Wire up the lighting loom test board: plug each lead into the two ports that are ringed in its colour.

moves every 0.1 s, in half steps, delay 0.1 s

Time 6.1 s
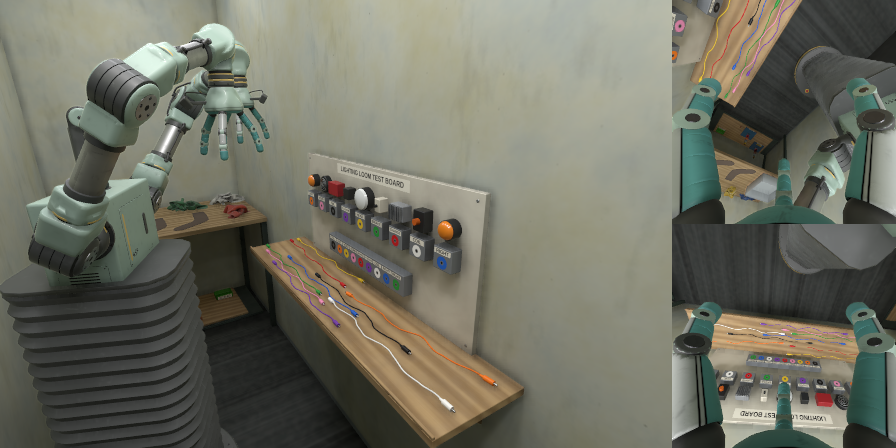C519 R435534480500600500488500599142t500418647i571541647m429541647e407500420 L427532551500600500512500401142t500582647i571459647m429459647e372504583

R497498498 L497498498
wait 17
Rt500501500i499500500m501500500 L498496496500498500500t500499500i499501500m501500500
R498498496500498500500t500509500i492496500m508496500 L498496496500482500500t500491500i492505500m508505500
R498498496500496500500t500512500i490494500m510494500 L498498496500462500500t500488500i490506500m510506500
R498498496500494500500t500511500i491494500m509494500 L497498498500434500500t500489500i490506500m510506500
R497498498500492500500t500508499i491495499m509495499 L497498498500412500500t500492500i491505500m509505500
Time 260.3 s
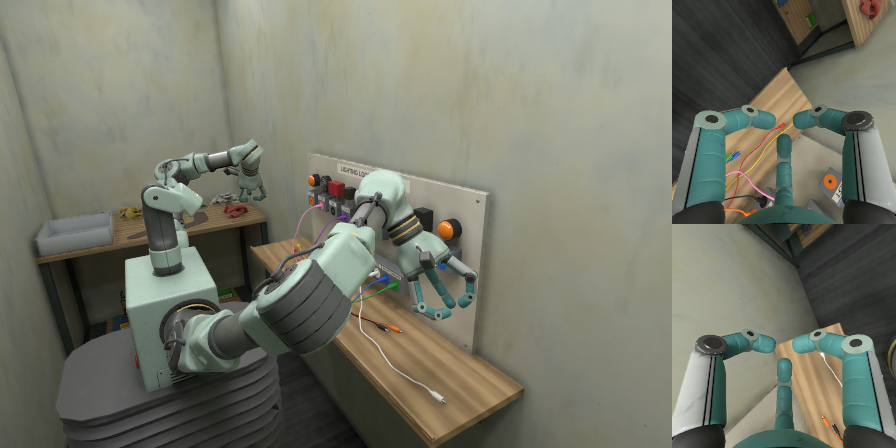C519 R556596382551581470430559541022t500481633i516509633m484510632e494566339 L418594594479581555471441575022t500519633i516491632m483491633e362563555

B501433501
B501438501
B501445500
B500452500
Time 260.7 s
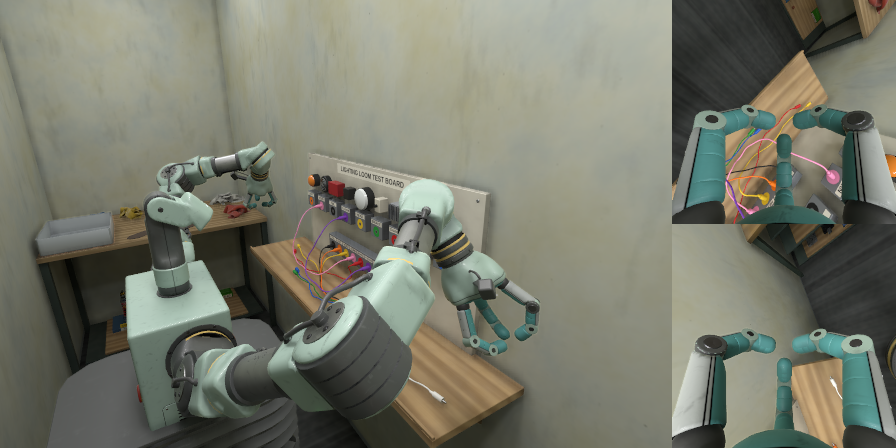C519 R569596359551581471430559541022t500481633i516509633m484510632e507566317 L431594571478581555471441575022t500519633i516491632m483491633e374563532

B501459501
B500467501
B500475500
B500484500
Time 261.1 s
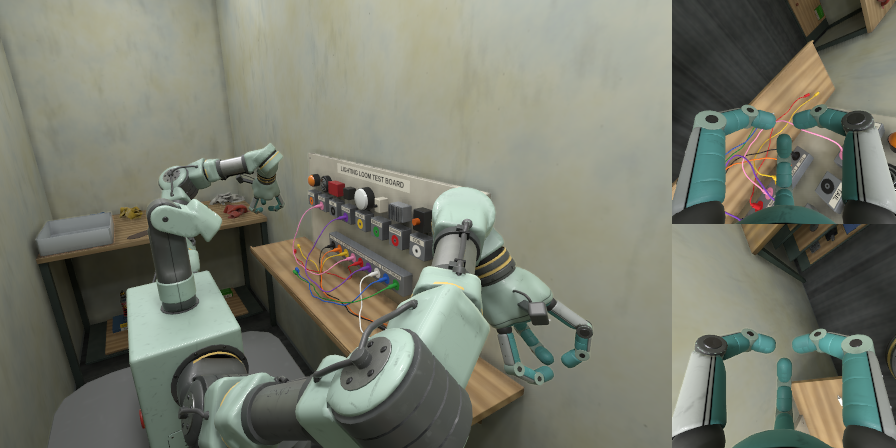C519 R576596347551581471430559541022t500481633i516509633m484510632e515566305 L437594559478581555471441575022t500519633i516491632m483491633e381563520

hold
hold
hold
hold
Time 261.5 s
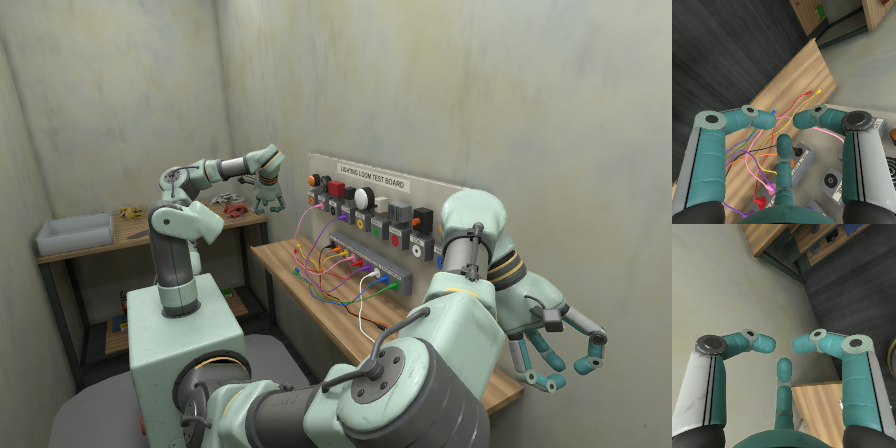C519 R577595347551581470430559540022t500481633i516509633m484510632e516566304 L438595558479581555470441575022t500519633i516491632m483491633e382563518

hold
hold
hold
hold
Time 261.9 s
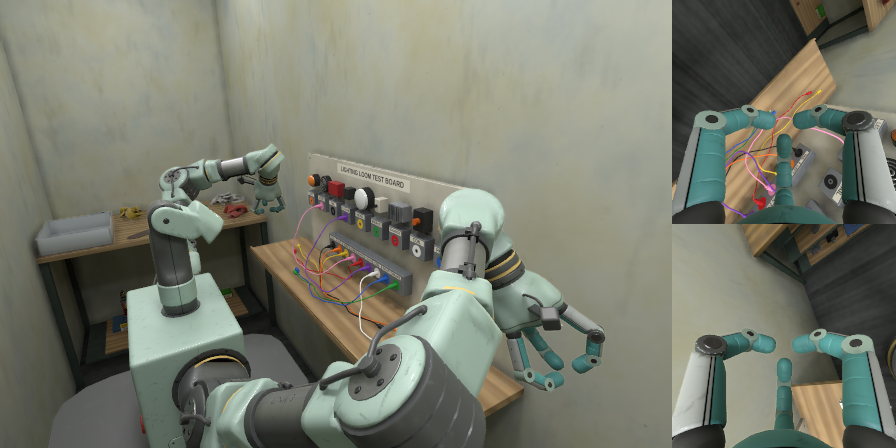C519 R577595346551581471430559541022t500481633i516509633m484510632e516566303 L438594557479581555471441575022t500519633i516491632m483491633e382563518

hold
L497512501
L497528501
L497556501
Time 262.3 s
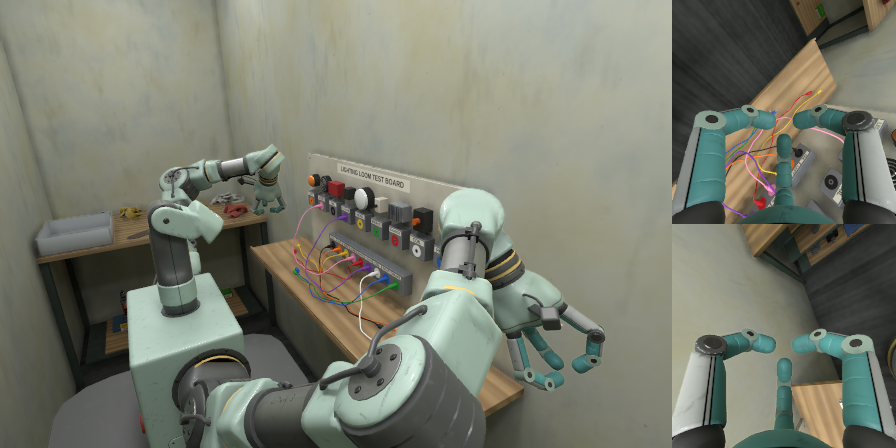C519 R577595346551581471430559541022t500481633i516509633m484510632e516566303 L438597558479581555470441575022t500519633i516491632m483491633e382564519

L496580502
L498602503
L497614505e496580544
L498618503e500588544
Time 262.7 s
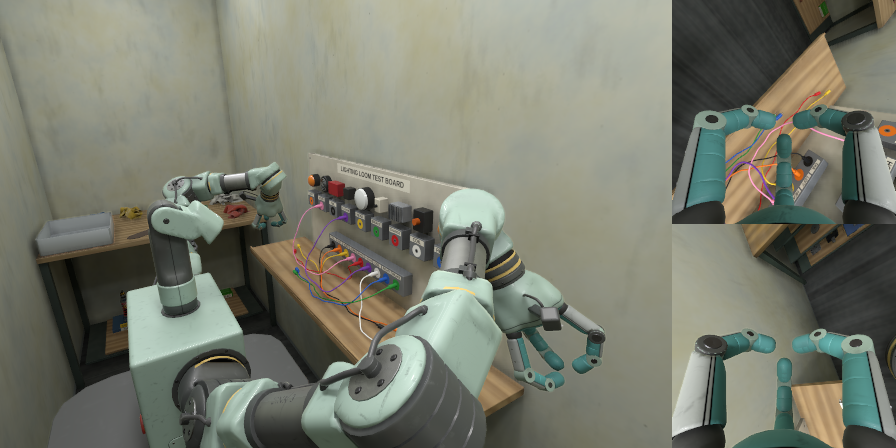C519 R577595347551581471430559540022t500481633i516509633m484510632e516566303 L438613559479581555471441575022t500519633i516491632m483491633e381574525

L496620502
L496620502500502500500
L497622501
L498622499
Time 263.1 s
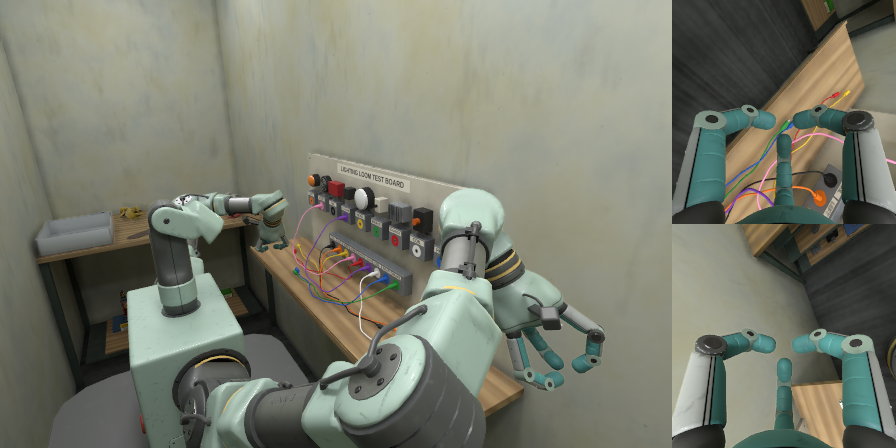C519 R577595347551581470430559540022t500481633i516509633m484510632e516566303 L438635559479581555471441575022t500519633i516491632m483491633e380589531

L500620500
L505610503
L514594508
L534566517
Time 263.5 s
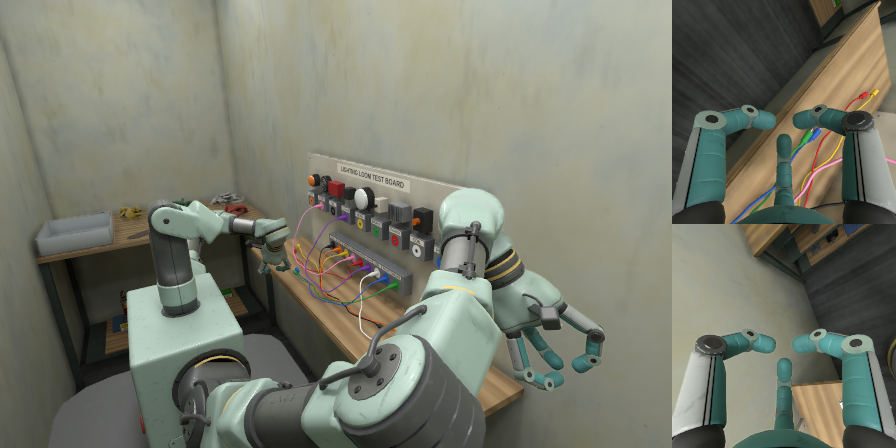C519 R577595347551581470430559540022t500481633i516509633m484510632e516566303 L439656560479581555471441576022t500519633i516491632m483491633e382599534

L551540527
L569516537
L576506541
L576500541
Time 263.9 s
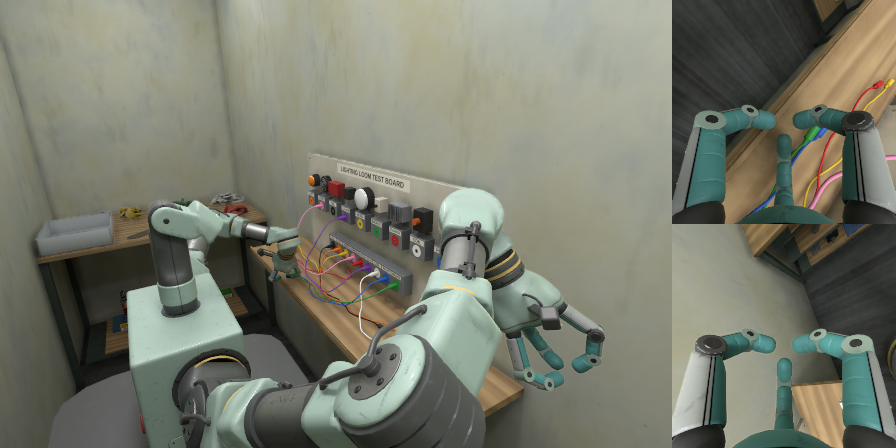C519 R577595347551581470430559540022t500481633i516509633m484510632e516566303 L450661566479581555471441576022t500519633i516491632m483491633e393598536

L568498538
L550498529
L533498519
L517498510
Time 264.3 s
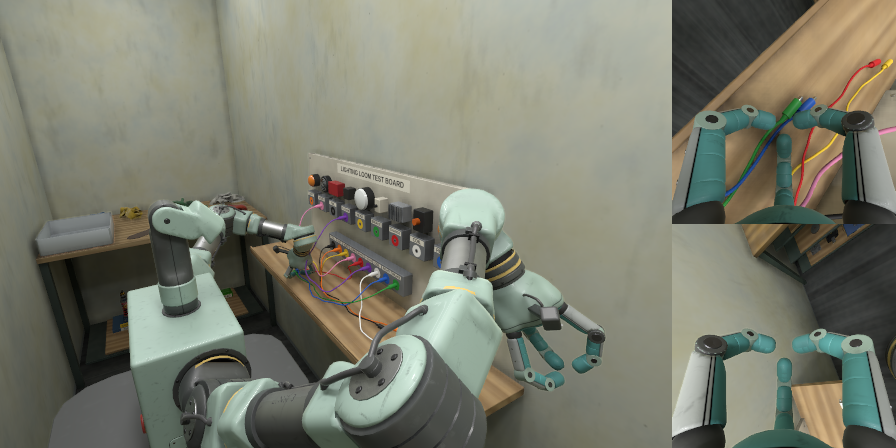C519 R577595347551581470430559540022t500481633i516509633m484510632e516566303 L460662572479581555471441576022t500519633i516491632m483491633e404597537

L509496505
hold
hold
hold
L494494515493502496500
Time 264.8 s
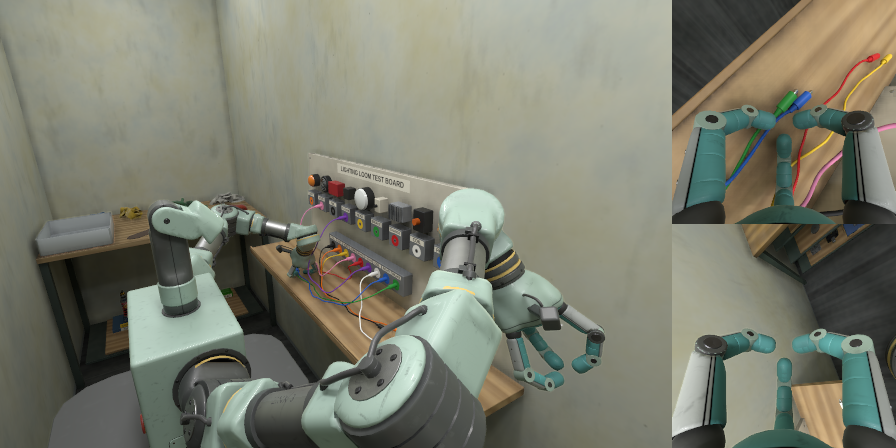C519 R577595347551581470430559540022t500481633i516509633m484510632e515566303 L461662573479581555471441576022t500519633i516491632m483491633e405597537

L488492530485502494500
L480490548475502491500
L477490556472502489500
L476494558472502489500
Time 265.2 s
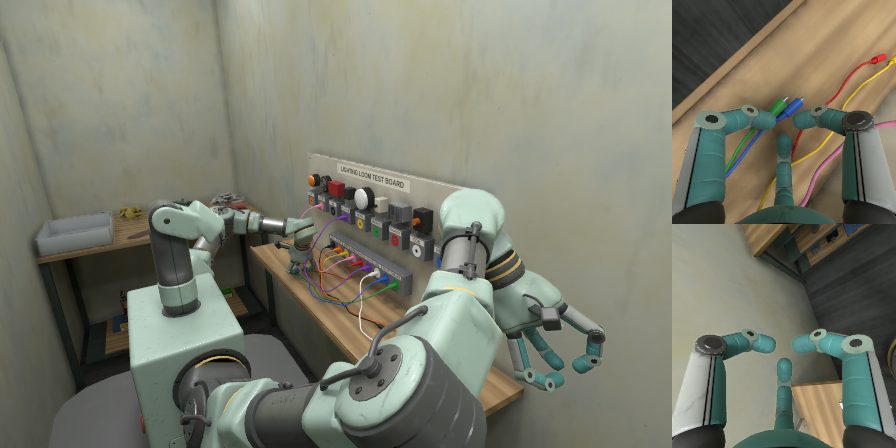C519 R577595347551581471430559540022t500481633i516509633m484510632e516566303 L459661579483588544470452583022t500519633i516491632m483491633e401599537

L477498556475500491500
L481504546480500491500
L485510535485500494500
L489514519
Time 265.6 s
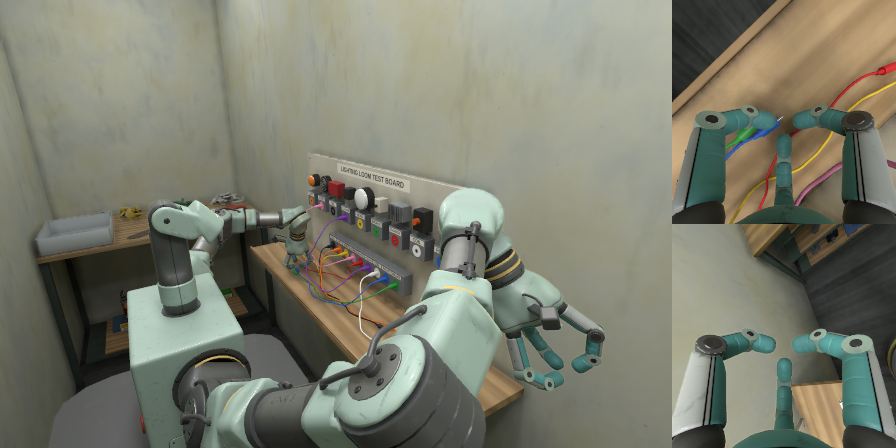C519 R577595347551581470430559540022t500481633i516509633m484510632e516566303 L456662587488594533468465588022t500519633i516491632m483491633e400600537

L495514509
L507508499
L517502494
L529498489
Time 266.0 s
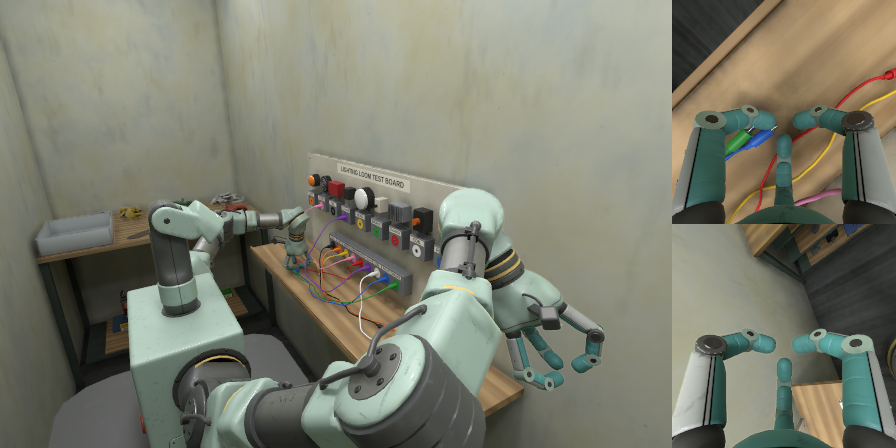C519 R577595347551581470430559540022t500481633i516509633m484510632e516566303 L457664589489595531468467589022t500519633i516491632m483491633e401602538

L534498489
L531496490
L523496492
L513496489506500501500
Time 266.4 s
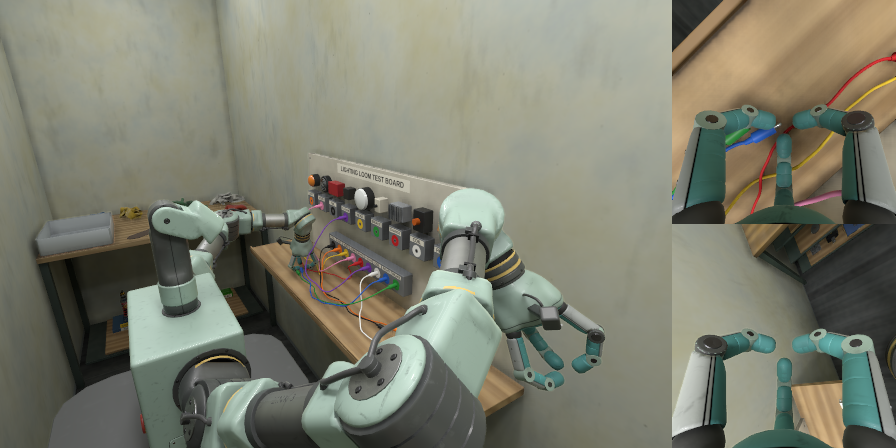C519 R577595347551581470430559540022t500481633i516509633m484510632e516566303 L462664588489594531468467589022t500519633i516491632m483491633e406601538

L505496487511500504500
L502494480525500509500
L500494475534500512500
L500496472537500512500
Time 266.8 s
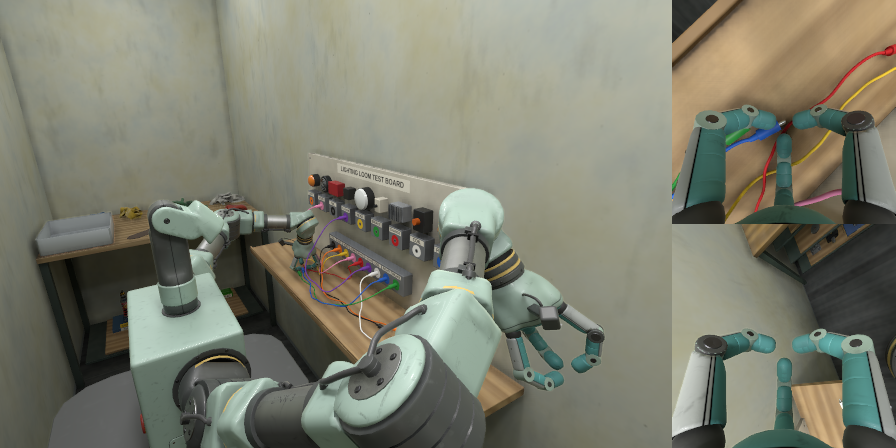C519 R577595347551581470430559540022t500481633i516509633m484510632e515566303 L463664585484589542470455584022t500519633i516491632m483491633e406600537

L500500475533500512500
L501506482521500507500
L501510489i500499500
L498510495
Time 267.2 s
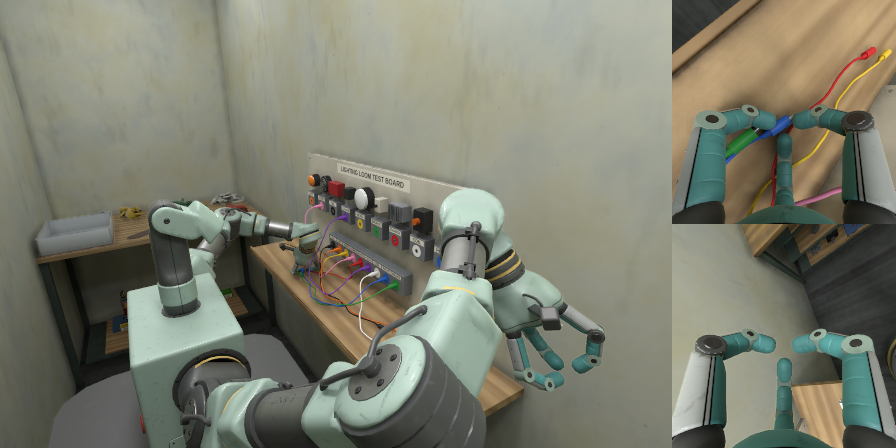C519 R577595347551581470430559540022t500481633i516509633m484510632e516566303 L463664582480581556472441576021t500519633i516491632m484493632e407600537

Lm500497501
Li500498501
Li501497501m500495502
hold
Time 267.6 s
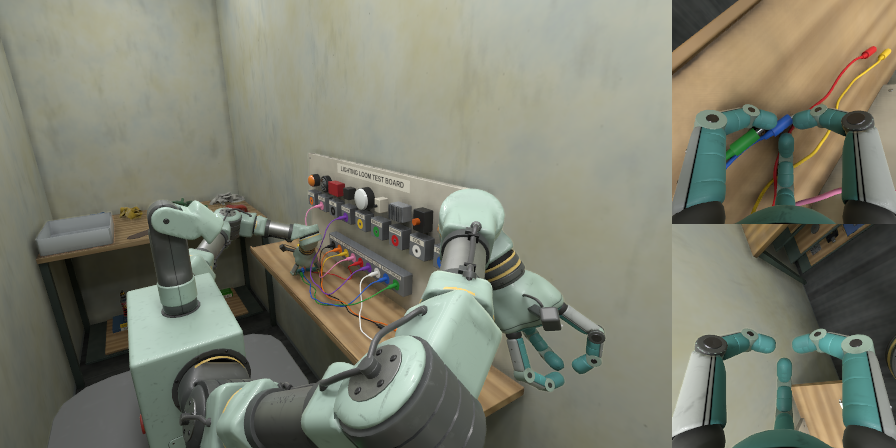C519 R577595346551581471430559541022t500481633i516509633m484510632e516566303 L463665582481581556472441576020t500519633i516492632m484494631e407600537

Lm499494502
Li501496502m499493502
L497504498
L499504497499506502500m499492502
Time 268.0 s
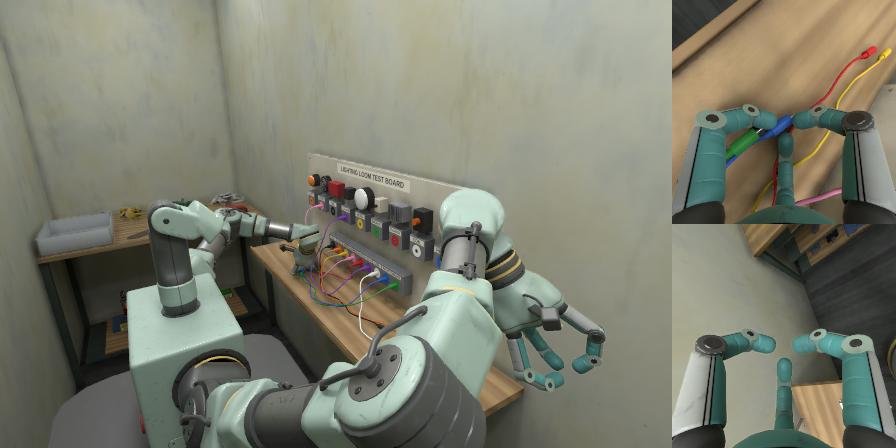C519 R577595346551581471430559541022t500481633i516509633m484510632e516566303 L463664582481581556472441576021t500519633i516492632m484493632e407600537

L503502495499514502500i500495501
L507502492499522502500m499492502
L506502490500528500500m498492503
L505502487500528500500m498492503
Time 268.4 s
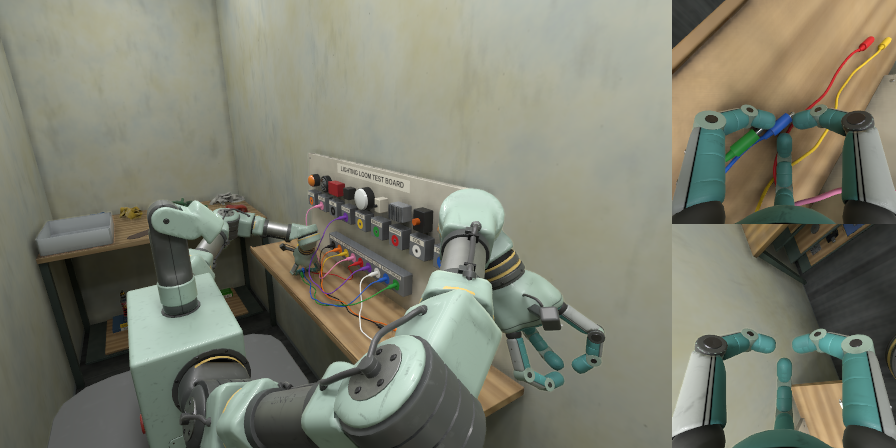C519 R577595347551581471430559540022t500481633i516509633m484510632e516566303 L465664582486581557481441579022t500519633i517490633m485491632e405600537

L503504486500526500500i500497501
L502506488499518502500
L499508490499510502500
Lm498493502
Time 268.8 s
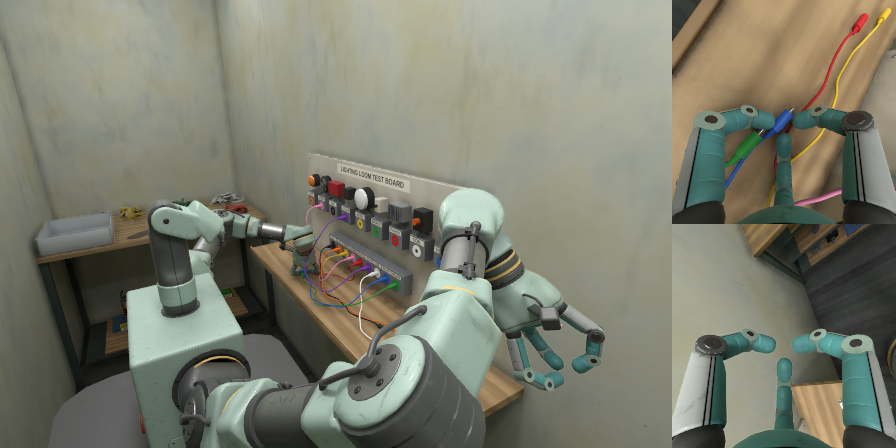C519 R577595346551581471430559541022t500481633i516509633m484510632e516566303 L466664580494581558490441580022t500519633i517490633m484491633e401601538

Li500498500m497492502
hold
hold
hold
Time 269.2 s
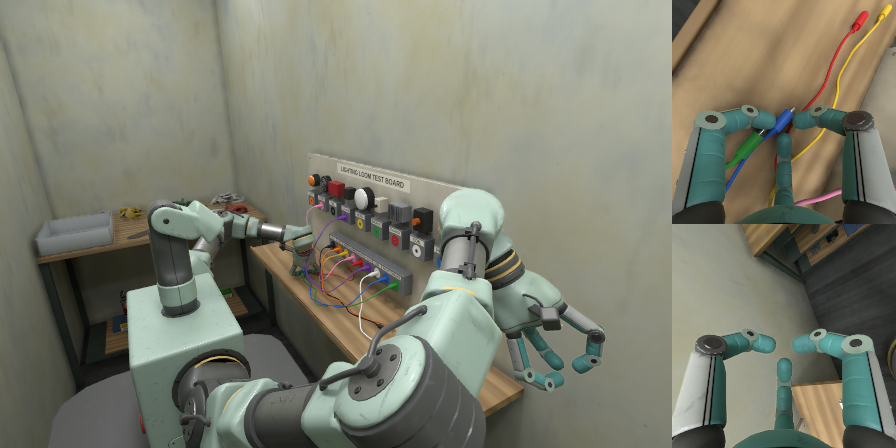C519 R577595346551581471430559540022t500481633i516509633m484510632e516566303 L466664580494581558490441580022t500519633i516490632m484491632e401601538

Lm497492503
hold
L496506495499506502500
L497504494499516502500
L495502493501526503500
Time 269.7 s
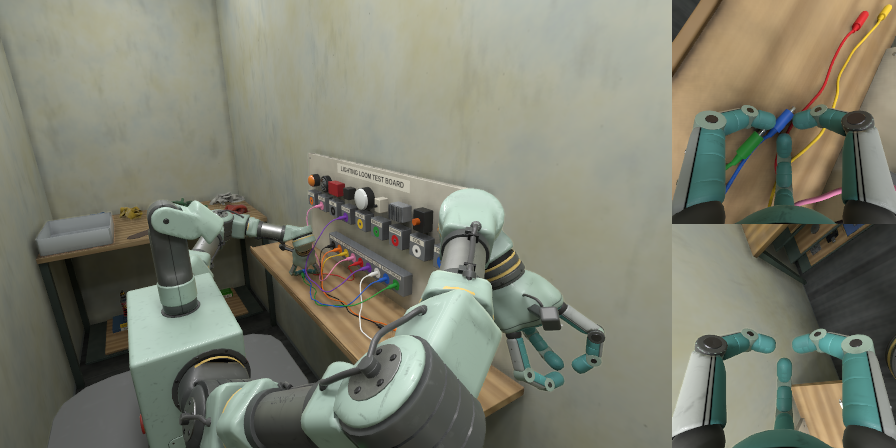C519 R577595346551581471430559540022t500481633i516509633m484510632e516566303 L466664580495581558491441581022t500519633i516490632m484491632e400601538

L496502491501534503500
L495502493502538501500m497492503
L496504491500540500500i501499501m498492502
L495506493499534502500i501500501
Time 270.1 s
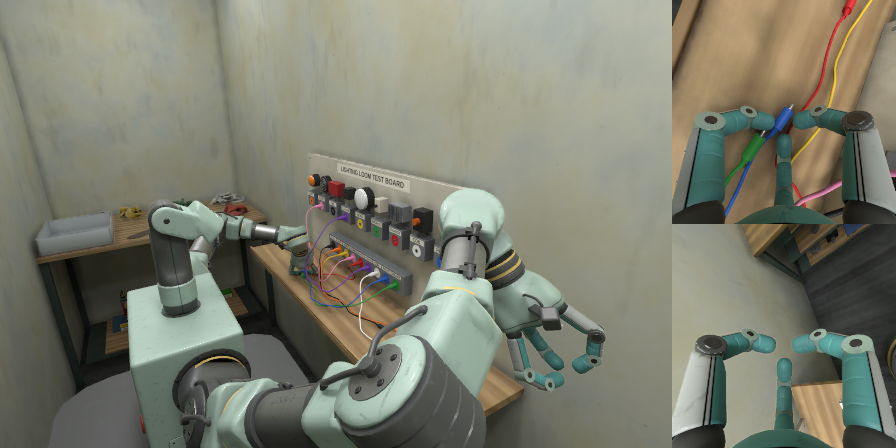C519 R577595346551581470430559541022t500481633i516509633m484510632e516566303 L466664579506581559507441580023t500519633i516489633m482490633e392604537

L495508493499526502500m499493502
L496510495499518502500i501501501m500493502
hold
hold
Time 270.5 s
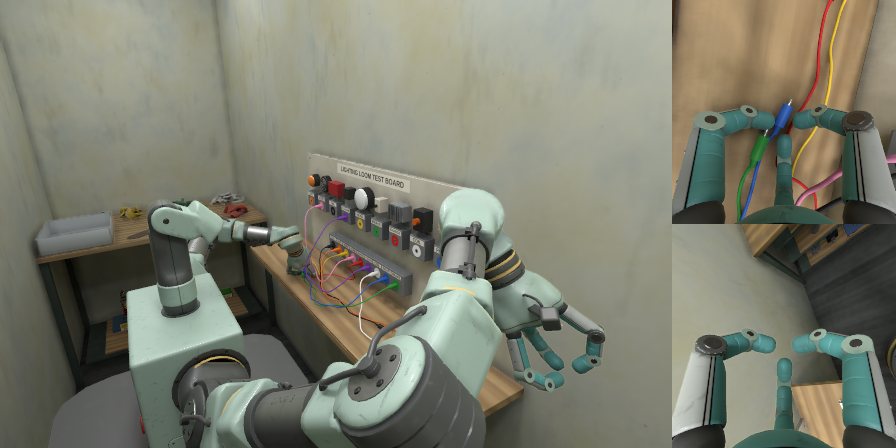C519 R577595346551581471430559541022t500481633i516509633m484510632e516566303 L466664578515581557519441578023t500519633i517490633m482490633e388605537

Lm500493502
hold
Lt500499500i499501500m501494501
Lt500495500i495503499m505500500
Lm505502500
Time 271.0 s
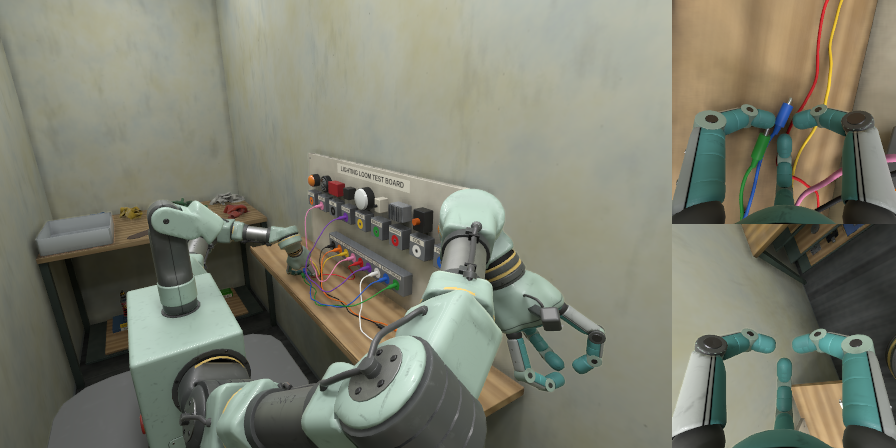C519 R577595346551581471430559541022t500481633i516509633m484510632e516566303 L466664578516581557520441578022t500519633i517491633m483491633e388606537

Lt500496500i495502499
Lt500496500i495502500m505501500
Lt500496500i495502500m506501500
Lt500496500
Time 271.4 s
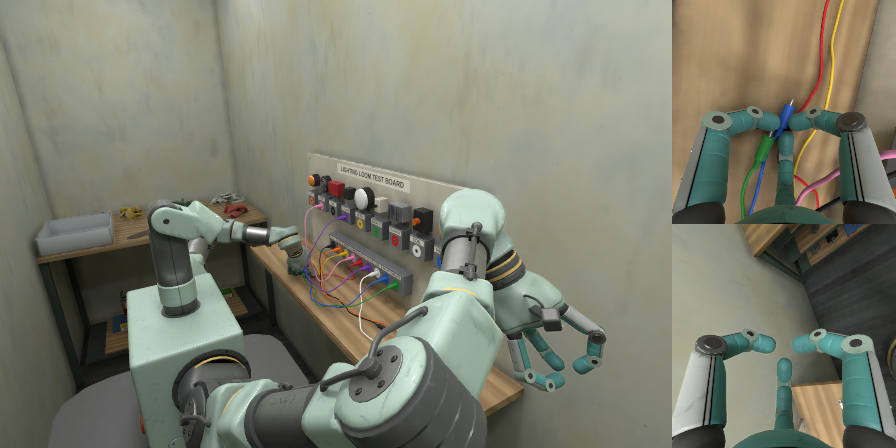C519 R577595346551581471430559541022t500481633i516509633m484510632e516566303 L466665577516581557520441578011t500513633i512494633m486495633e388606537

Lt500501500i500499500m506500500
Lm506501499
Lm507501499
Lt500498499i495502497m504500497
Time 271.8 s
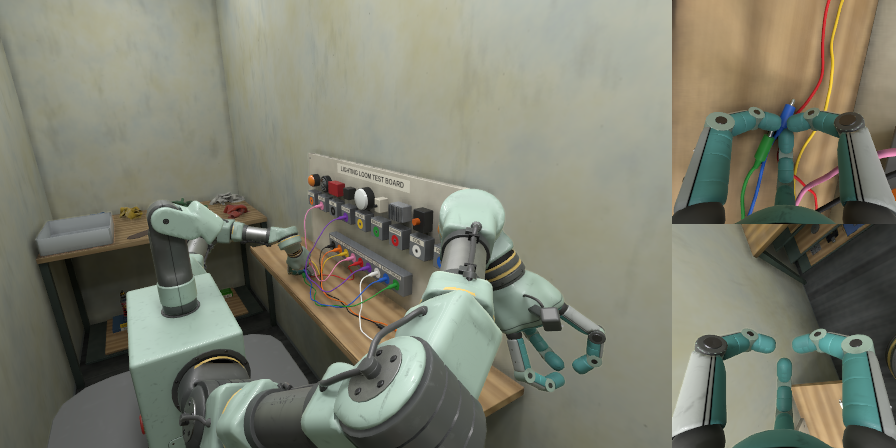C519 R577595346551581471430559541022t500481633i516509633m484510632e516566303 L466665577516581557520441578009t500513632i512494633m489497633e388606537

Lt500495497i492504495m507501495
Lt500494497i491504495
Li491504494m508501494
L496506502t500496499i491505494m509502494
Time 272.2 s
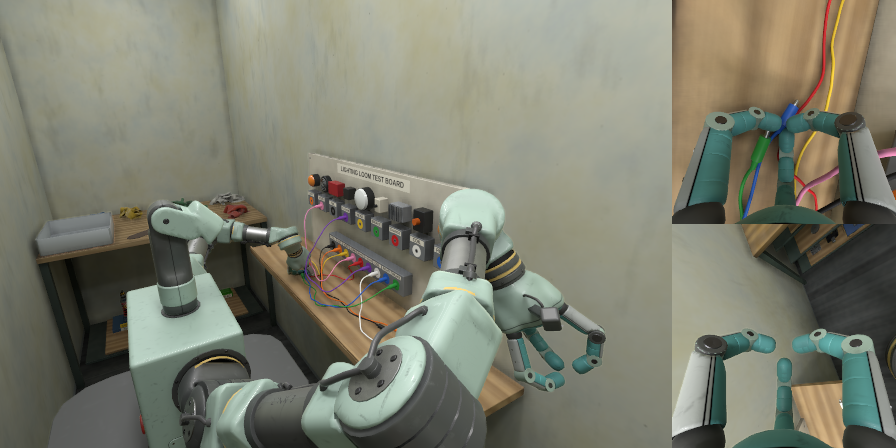C519 R577595346551581471430559541022t500481633i516509633m484510632e516566303 L466665577515581557520441578006t500510630i511495633m489497633e388606537

Lt500497499i490505493m510502493
L497508501t500496499
Lt500496498i489506492m511503492
Lt500495498i488506491m512503491
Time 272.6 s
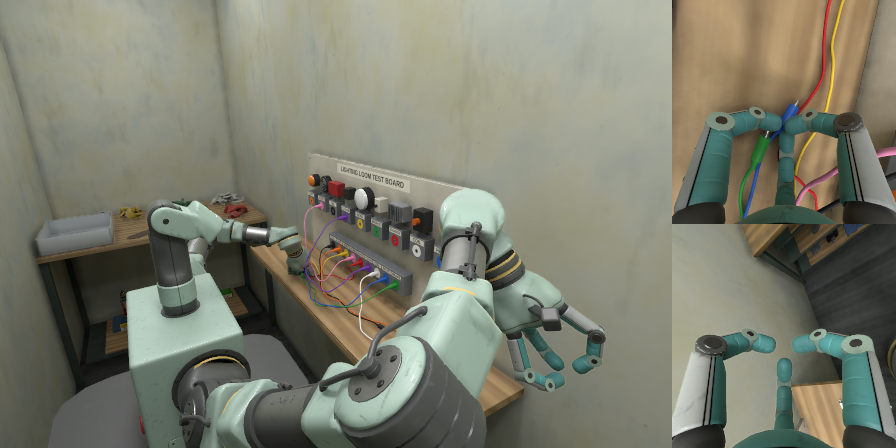C519 R577595346551581471430559541022t500481633i516509633m484510632e516566304 L466665577515581557520441578006t500510630i511495633m489497633e388606537

L496510502
Li490504493
L495504502
L495500502
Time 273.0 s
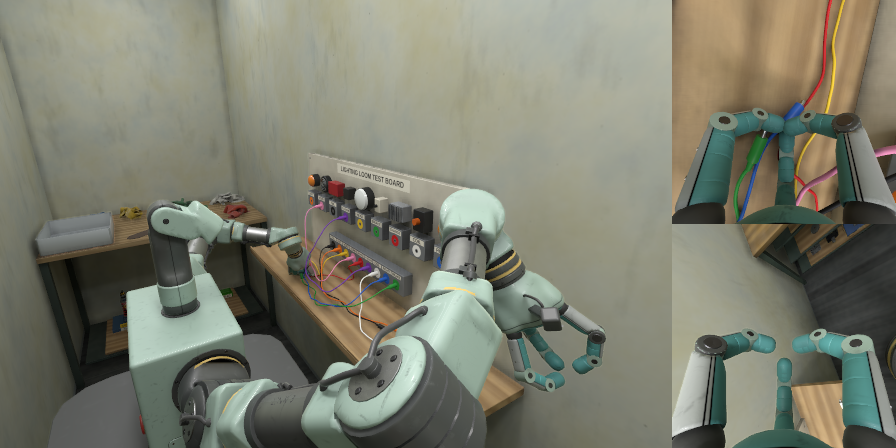C519 R577595346551581471430559541022t500481633i516509633m484510632e516566304 L466665577516581557521441578002t500508629i509497632m491498632e388606537

L495488502m511503493e503490499
L495470502e501484498
L497454501
L498446499t500499500i492503495m508502495
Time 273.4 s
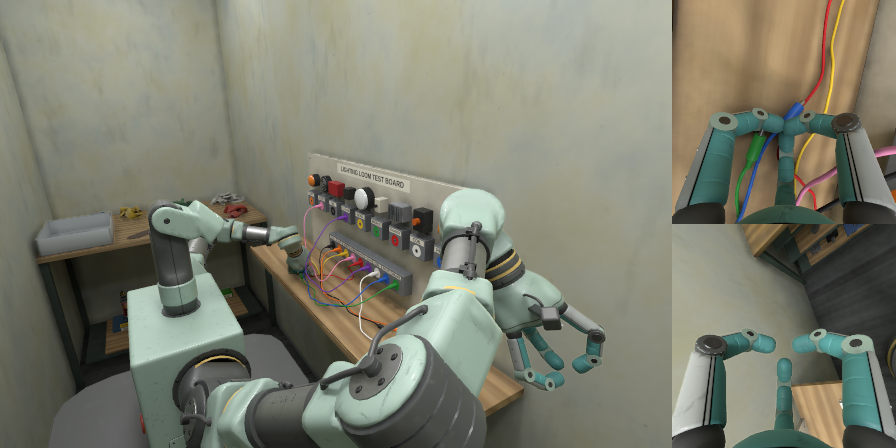C519 R577595347551581470430559540022t500481633i516509633m484510632e516566303 L466663578515581557521441578001t500508629i509497632m491498632e387604537

L498456499
L498474499t500498500
Lm509502495
L498496499
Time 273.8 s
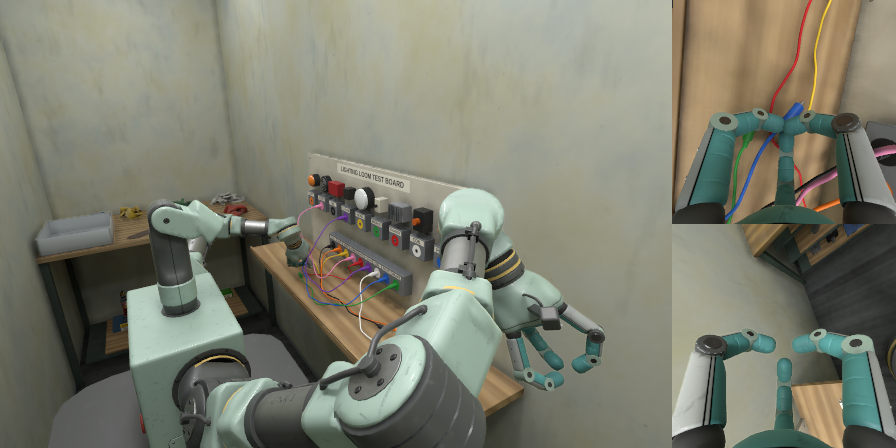C519 R577595347551581470430559540022t500481633i516509633m484510632e516566303 L466656578515581557521441578001t500508629i508497632m491498632e387602536

hold
hold
L496496495500498500500
L491496492500494500500
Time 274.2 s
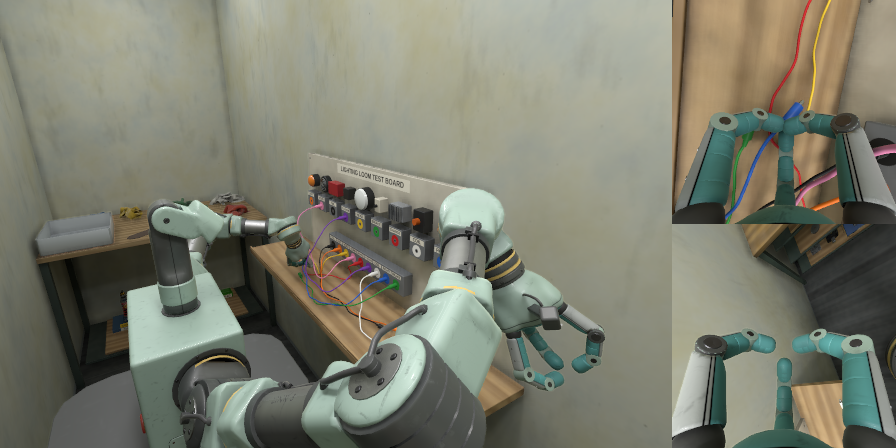C519 R577595347551581470430559540022t500481633i516509633m484510632e516566303 L466656578515581557520441578001t500507630i508496632m491498633e387602536

L480496486500486500500
L471496479500478500500
L458494469500470500500
L449494464502462501500
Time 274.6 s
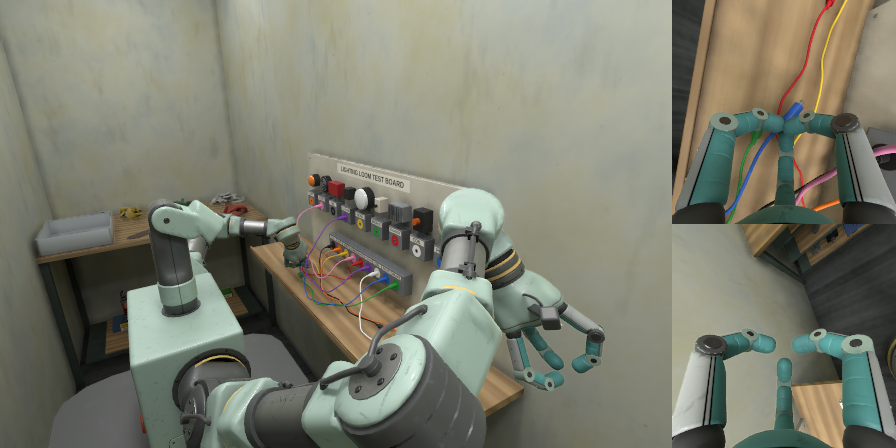C519 R577595347551581470430559540022t500481633i516509633m484510632e516566303 L461656575508581558511441580001t500507630i508496632m491498633e386602536

L442492460502458501500
L440494459502456501500
L441490458500458500500t500497499i490504493m510503493
L445486460500460500500t500496498i489505492m511504492
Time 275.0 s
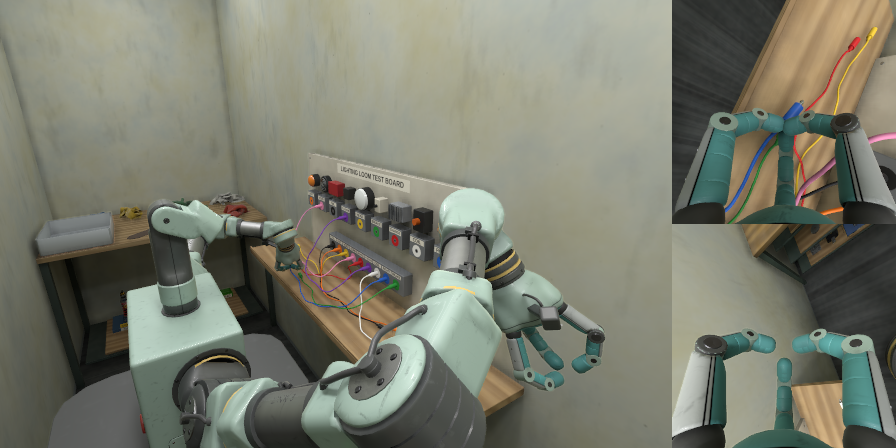C519 R577595347551581470430559540022t500481633i516509633m484510632e516566303 L450655568493580559490441580001t500507630i508496632m491498633e384602536

L455472461500468500500t500497499i490504493m510503493e496476495
L468454463500480500500t500496498i489505492m511504492e501472494
L485430466500496500500t500497499i490504493m510503493e498464492
L499408469499510502500t500498499i491504494m509503494
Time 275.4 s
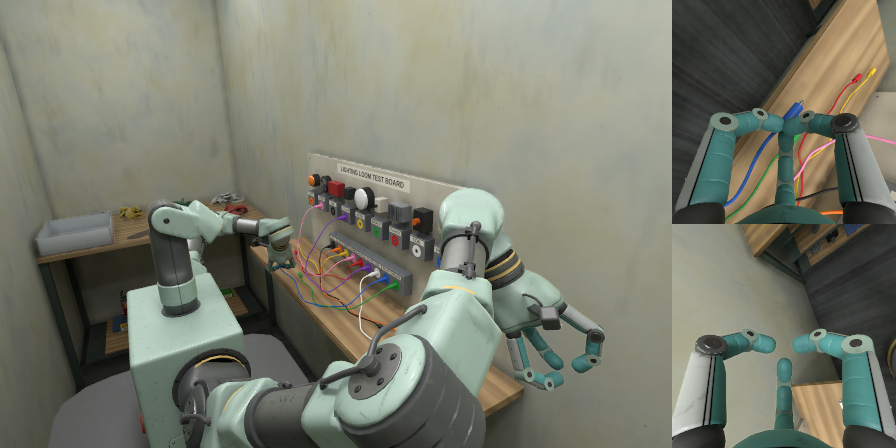C519 R577595347551581470430559540022t500481633i516509633m484510632e516566303 L444648561485580557479441578001t500507630i508496633m491497633e383598534

L511394472501518503500
L517384473502524501500
L519382474502526501500
L519382474500528500500
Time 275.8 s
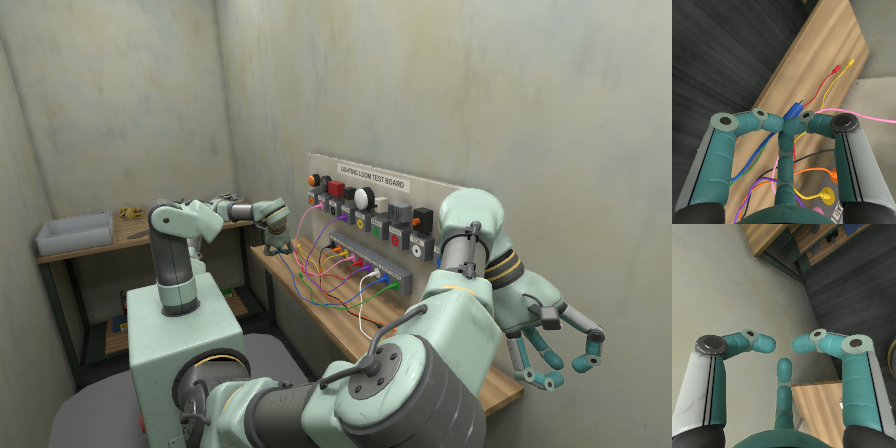C519 R577595347551581470430559540022t500481633i516509633m484510632e516566303 L447629557492580559490440579001t500507630i508496633m491497633e382589532

L519382474500526500500
L519382474500526500500
L522390469502526501500
L531400462503528499500
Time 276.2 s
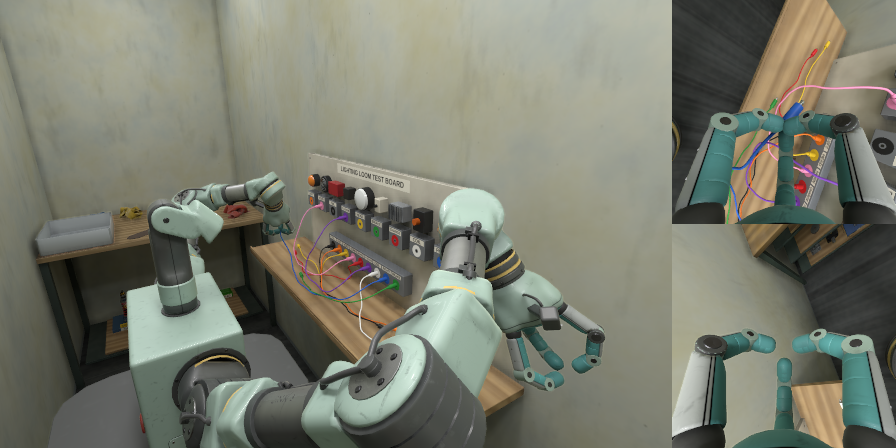C519 R577595347551581470430559540022t500481633i516509633m484510632e516566303 L451609552502580560503440580001t500507630i508496633m491497633e383579528

L542422450503528499500
L553444438501528498500
L563468425500528500500
L573484415500528500500
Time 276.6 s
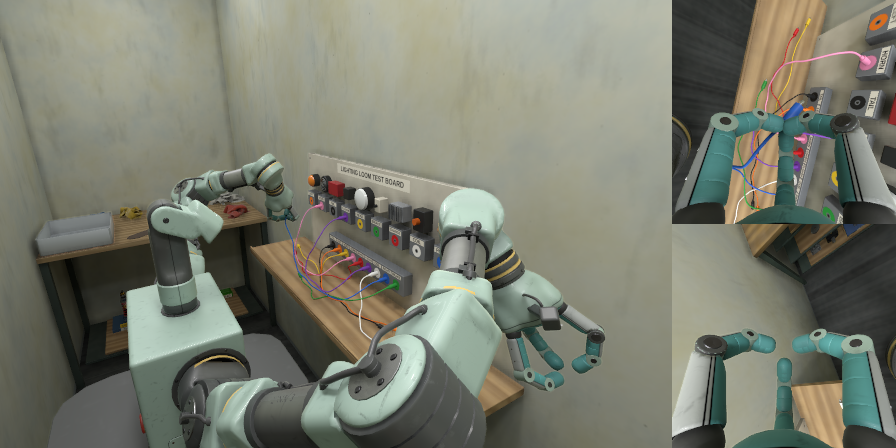C519 R577595347551581470430559540022t500481633i516509633m484510632e516566303 L460598542513579559516439578001t500507630i508496633m491497633e388571526

L579494409500528500500
L581498406501528498500
L580498407501528498500t500497499i490505493m511503493
L580498407501528498500t500496498i489505492m512504492
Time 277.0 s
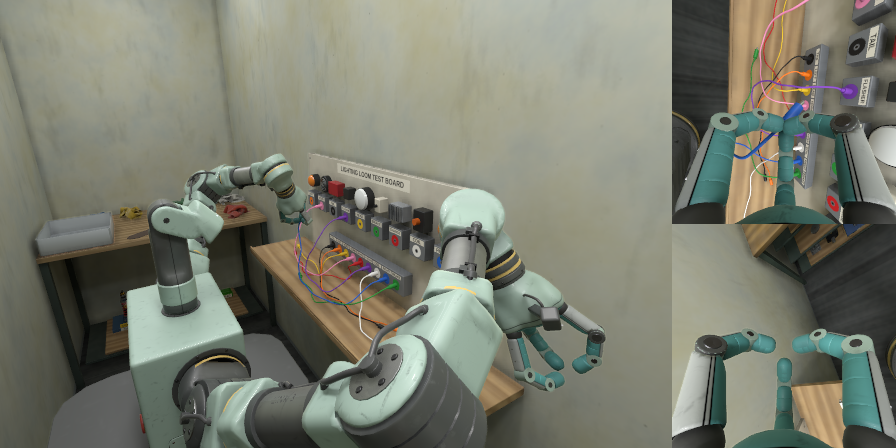C519 R577595347551581470430559540022t500481633i516509633m484510632e516566303 L475597526523579557529439573001t500507630i508496633m491497633e401566524

L580498407500530500500t500497499i490505493m511503493
L582498408500530500500i491504494m510503494e583478476
L582498408501528498500i490504493m510503493
L580498407501528498500i491504493
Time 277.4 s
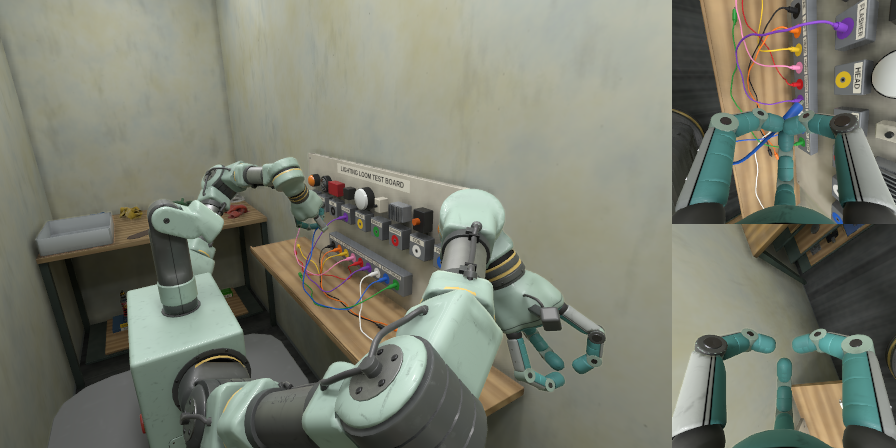C519 R577596346551581470430559540022t500481633i516509633m484510632e516566303 L490597509532579553542438567001t500507630i508496633m491497633e416561520

L580498407499528497500
L579498409498528499500
L581498410498528499500
L581498410501530498500
